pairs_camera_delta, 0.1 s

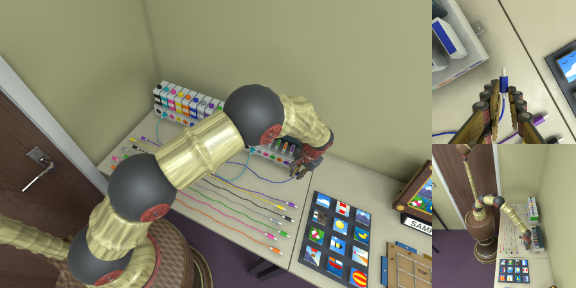R 355 132 920, 5 55 83, 58 66 -48, 13. Base. Camera 1708, 2 -60 -80

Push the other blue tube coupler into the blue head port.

position x=-7 y=-4 z=+4 rotation rx=+0.3 ry=-5.9 rz=-7.4 grip=-13 | base forward=+0 left=+0 turn_left=+0.0
